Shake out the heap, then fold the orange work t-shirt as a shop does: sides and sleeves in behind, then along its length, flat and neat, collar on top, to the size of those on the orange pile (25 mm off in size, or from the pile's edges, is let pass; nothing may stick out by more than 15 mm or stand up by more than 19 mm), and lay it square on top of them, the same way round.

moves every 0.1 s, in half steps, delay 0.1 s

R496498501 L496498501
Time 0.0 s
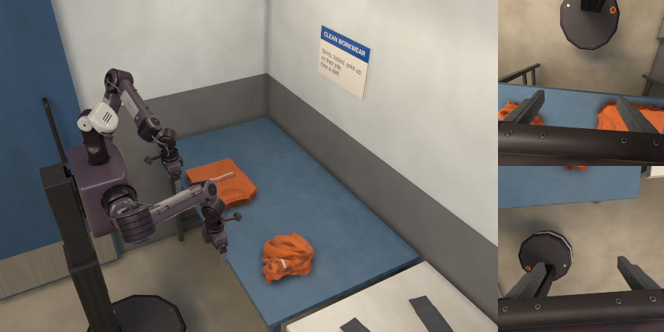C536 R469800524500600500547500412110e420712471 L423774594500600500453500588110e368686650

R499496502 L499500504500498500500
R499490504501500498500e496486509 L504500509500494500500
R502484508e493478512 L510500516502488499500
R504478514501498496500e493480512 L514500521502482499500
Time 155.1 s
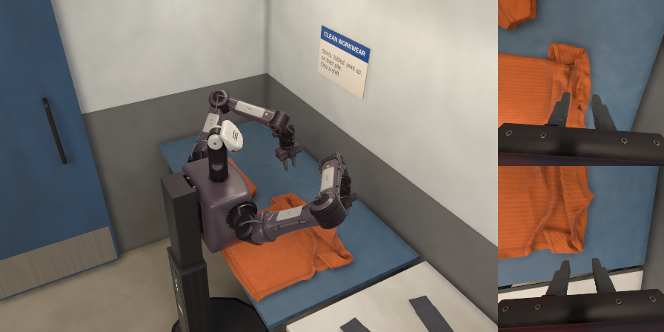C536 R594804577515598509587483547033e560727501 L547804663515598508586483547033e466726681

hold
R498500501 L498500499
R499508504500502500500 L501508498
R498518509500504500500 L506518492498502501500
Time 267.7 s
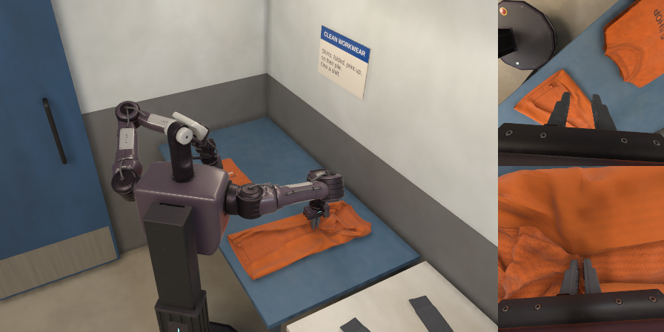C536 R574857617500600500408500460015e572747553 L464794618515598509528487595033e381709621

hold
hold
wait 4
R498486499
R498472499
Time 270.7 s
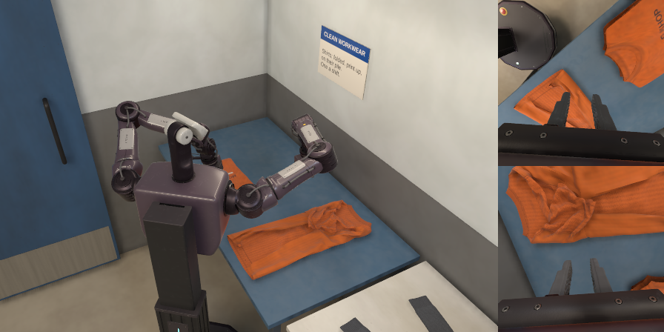C536 R566802640509599505407510465027e564721564 L464794618516598509528487595033e381709621

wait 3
B501500498
B503500491
B507501480
B511501469
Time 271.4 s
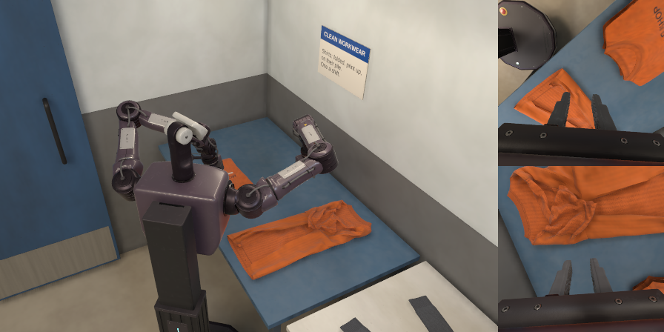C536 R568802638509599505406510467027e565721563 L466794619516598508529487595033e382709622

B515501459
B518501450
B521501442
B523501436
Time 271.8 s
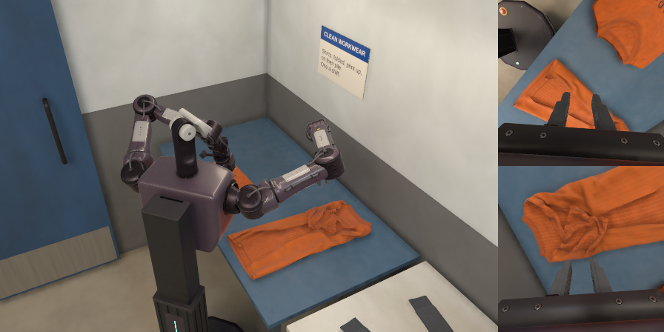C536 R583802627510599503403510480027e569721554 L479794622517598506542487590033e396709635

B524501431
B526501426
B527501424
B527501422
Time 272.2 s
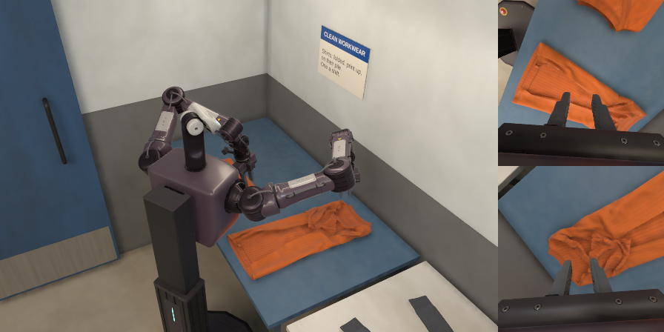C536 R604802605510599501401510502027e574721537 L502794622518598502561487578033e422709652

B527501423
B527502425
R496498499 B525502429
B523501434
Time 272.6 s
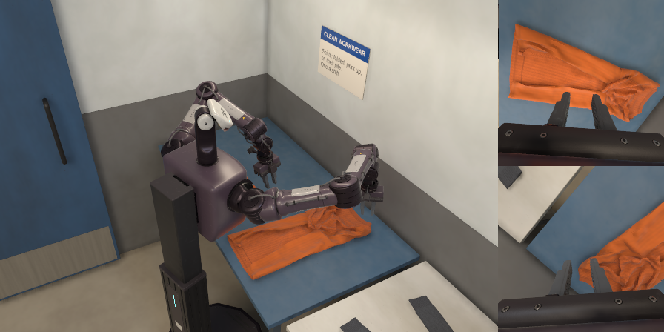C536 R621802576510599499404510525027e576721517 L525794617517598498578488562033e455709665

B521501440
B519501447
B516501455
B513501464
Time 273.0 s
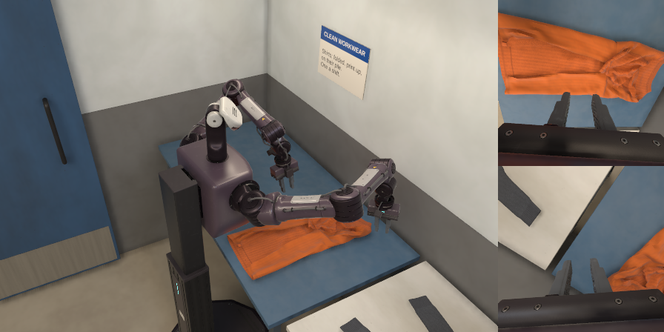C536 R629802552510599497410510542027e573721501 L542794609517598495587487547033e483709670

B509501474
B505500485
hold
hold
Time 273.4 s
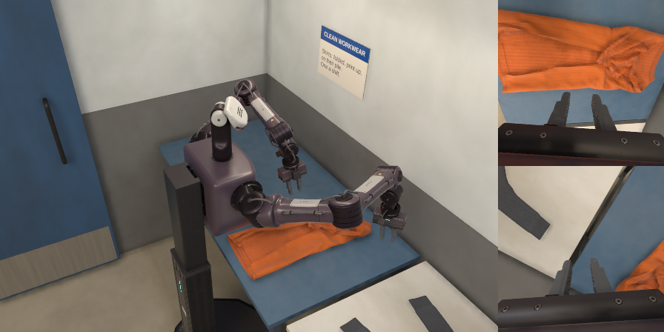C536 R630802543510599496413510548027e571721494 L548794606516598494590488541033e495709670

hold
hold
hold
hold
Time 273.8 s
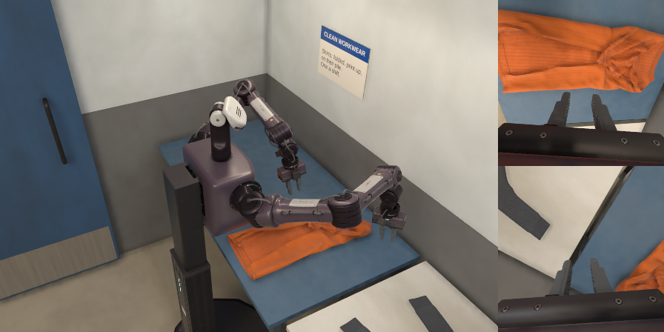C536 R630802543510599496413510548027e571721494 L547794606517598494590487541033e495709670

hold
hold
R496498501 L496500501
R496508501e504510507 L496508501e502512499
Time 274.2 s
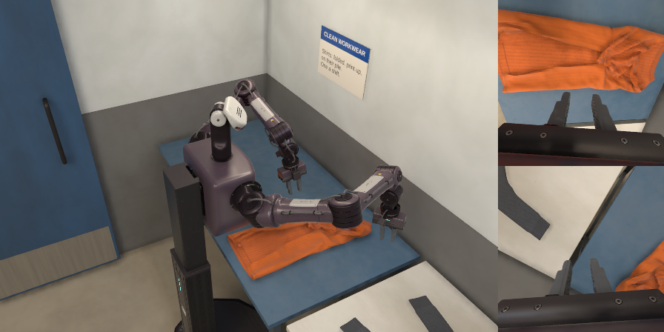C536 R630802543510599496413510548027e571721494 L547794606517598494590487541033e495709670

R496522501e504526507 L498522501e502526499
R498536501e504538507 L498536501e502538499
R498544501e504544507 L498546501e504546499
R496550501e503546505 L496552501e504550501
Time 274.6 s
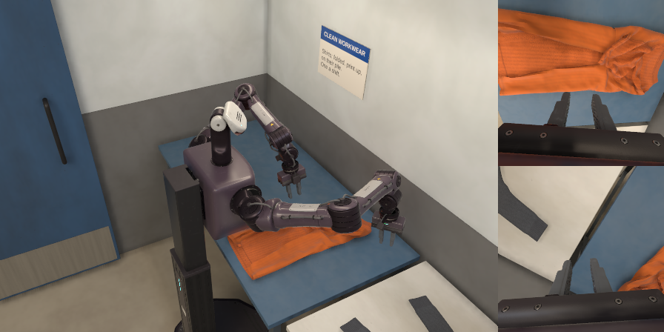C536 R630807543510599496413510548027e571726494 L547799606517598494590487541033e496714670

R496544499e503544505 L496546501e502546501
R496536499e503542505 L496538501e502542499
R496534501e504540507 L496534501e502540499
R496536501e504538507 L496536501e502538499
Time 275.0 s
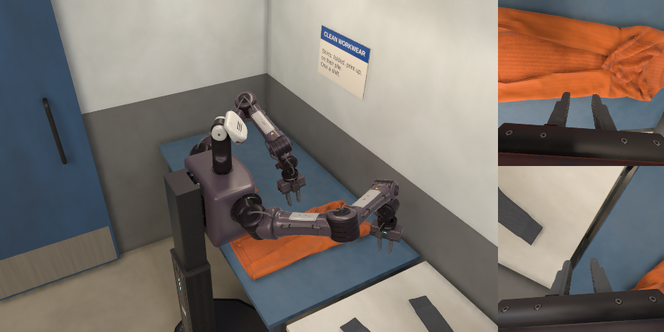C536 R630818543510599496413510548027e572736494 L547811606517598494590487541033e496724670

R498534501e502536508 L498536501e502538499
R498536501e502538508 L498536501e502540499
R496538501e504540507 L498538501e502540499
R496534501e502538506 L496536501e500538500
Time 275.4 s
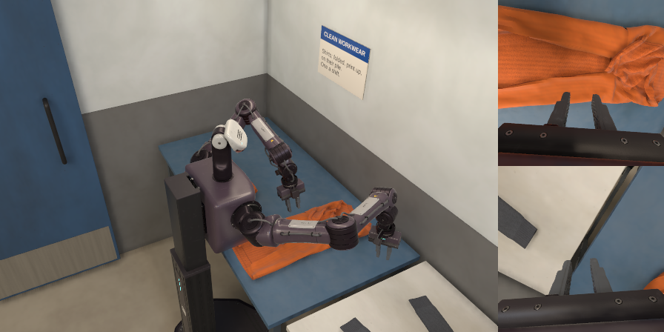C536 R630826543510599496413510548027e572745494 L547818606517598494590487541033e496733670

R496524501e502536506 L496526501e498534499
R496510501e502522506 Le498520499
L498500501
hold
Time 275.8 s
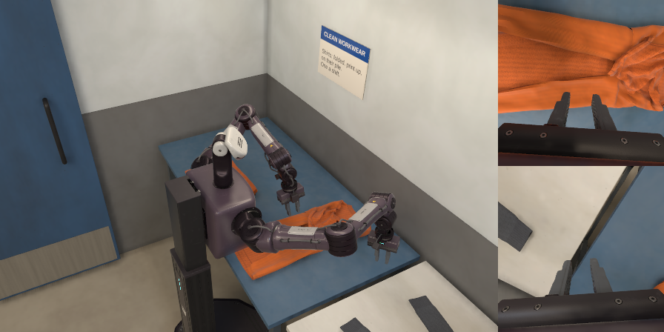C536 R630832543510599496413510548027e571752494 L547824606517598494590487541033e495739670

hold
hold
R497496503500504500500 L497500505
R495494505502510499500 L499498511
R492494508504516499500e500492508 L503496518502500499500
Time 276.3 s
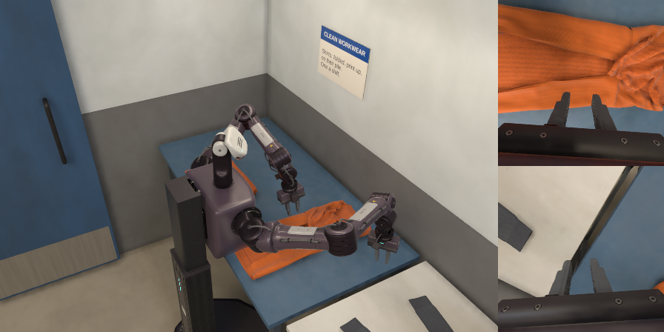C536 R630832543509599496413510549027e571751495 L548824606517598494590487541033e495739670

R488492511504520499500e499484511 L504494522
R487488514504524501500 L504494524
R486488516504528501500 L505494528502500499500
R486490518504530499500 L506494531504502501500
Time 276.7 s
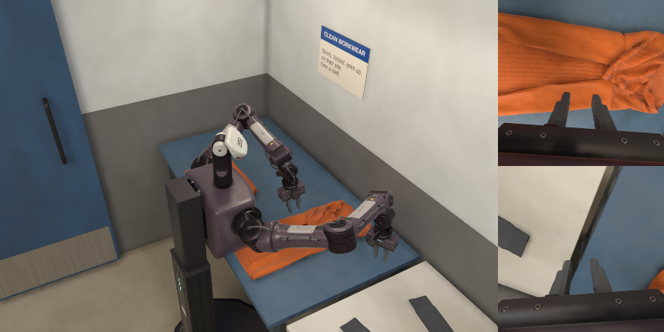C536 R629830545509600498422509562027e571749495 L549823610517598495590487541033e493739672

R488490516504530499500e503496510 L506494530
R488488516506528500500e500492508 L506494530502500499500
R486488518506528500500e500492508 L506494530502500499500
R486488516504530499500e501492510 L506494530502500499500
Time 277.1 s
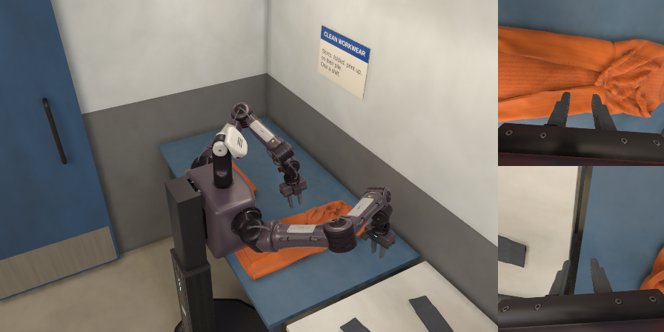C536 R626828549509600499438506578027e571748495 L551822617516599497591486540033e491739674

R488488516504530499503e499488511 L506494530504500499500
R488490516506528500500e500492508 L506494531e491484496
R486488516506528500500 L506494530502502501500e488476493
R488488516504530501500 L506492530e491484496
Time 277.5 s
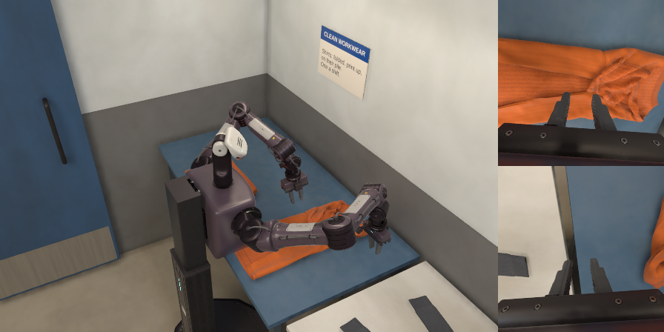C536 R624826553509600501457503590027e570746496 L553821624516599499591486539033e488737674

R488488516504530499500 L506492530502500499500
R488488518506528498500e500494508 L508494531504500499500
R486490518506528500500 L506496531
R488488518504530501500 L506492530502500499500
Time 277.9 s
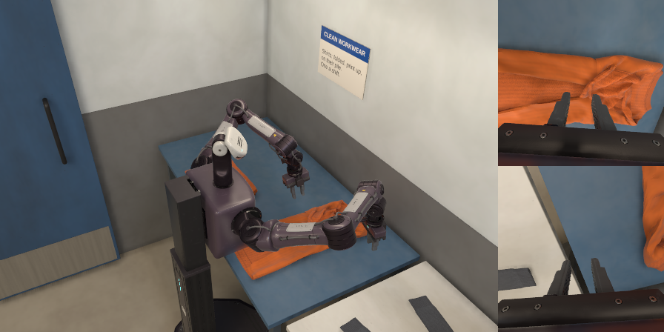C536 R622824556509600503479499598030e570746496 L555820630516599500591485538033e486735674

R488488516504530501500e501492510 L505492528502500499500
R486490516504528499500e500492506 L506494530504500499500
R486490516506528498500e502496506 L506494530
R488488516506530500500e498490509 L506494530502502499500
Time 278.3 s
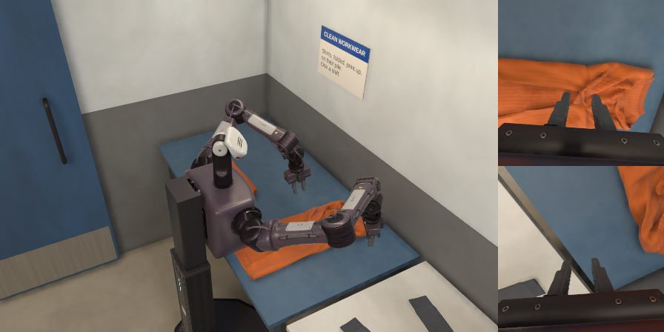C536 R619822560510599505502495600030e569744497 L557818637516599502591485538033e484734675

R488488516504530501500e497484511 L506494530502502501500
R488488516504528499500e499490511 L506494530502500501500
R488488518506528498500 L508494529504500499500
R488488516506528500500 L506492530
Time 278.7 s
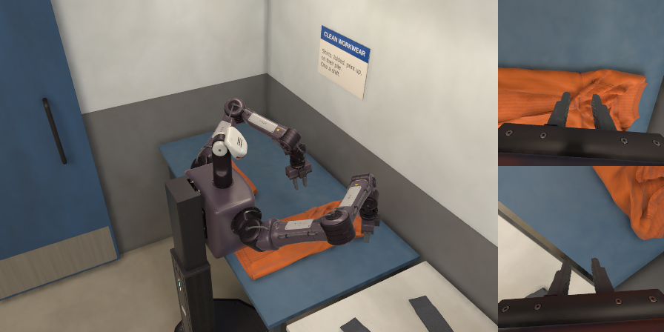C536 R617819563511599506524491597030e568742497 L559817643515599504592485537033e483734675

R488488516504530501503 L506492530502500499500
R488490516504530501500e499488513 L506494530502500501500
R488488516504528499500e495482514 L508494529
R488488516506528498500e497486511 L508494529504500499500
